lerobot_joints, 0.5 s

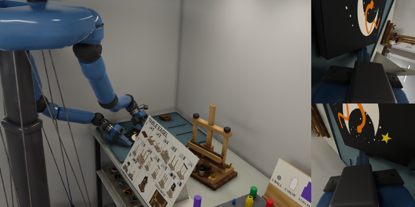R joints -17 27 47 -42 -91 -156, 547 -229 24, -2 -71 -71, 2 71 -71, 0. L joints -45 2 73 55 -34 13, 367 -219 20, 19 -84 -52, -4 -53 85, 0. Torso joints 727. Base. Camera -897 -1140 943, 79 47 -40, 53 -85 3
{"right_j1.pos": -17.0, "right_j2.pos": 27.0, "right_j3.pos": 47.1, "right_j4.pos": -42.0, "right_j5.pos": -91.3, "right_j6.pos": -156.0, "right_grip.pos": 0, "left_j1.pos": -45.3, "left_j2.pos": 2.2, "left_j3.pos": 73.4, "left_j4.pos": 54.9, "left_j5.pos": -33.9, "left_j6.pos": 13.2, "left_grip.pos": 0, "t1.pos": 727.5, "forward.pos": 0.0, "left.pos": 0.0, "turn_left.pos": 0.0}

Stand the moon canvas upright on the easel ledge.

{"right_j1.pos": -15.8, "right_j2.pos": 26.1, "right_j3.pos": 53.6, "right_j4.pos": -40.1, "right_j5.pos": -96.5, "right_j6.pos": -159.1, "right_grip.pos": 0, "left_j1.pos": -43.7, "left_j2.pos": 2.2, "left_j3.pos": 79.0, "left_j4.pos": 48.5, "left_j5.pos": -39.8, "left_j6.pos": 18.5, "left_grip.pos": 0, "t1.pos": 727.5, "forward.pos": 0.0, "left.pos": 0.0, "turn_left.pos": 0.0}
